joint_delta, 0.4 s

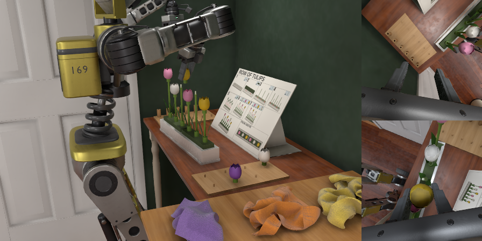R joints 102 -11 -96 75 -61 69 -45, 332 203 285, -22 30 -93, 81 59 0, 38. L joints 109 80 -82 86 -84 114 -45, 381 488 393, 5 -7 -100, -81 -59 0, 52. Torso joints 447. Base. Camera -81 -1122 546, 27 91 -31, 96 -29 -4

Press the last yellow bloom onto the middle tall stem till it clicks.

R501498502502500498504490 L500500500500500499500500 B500500500
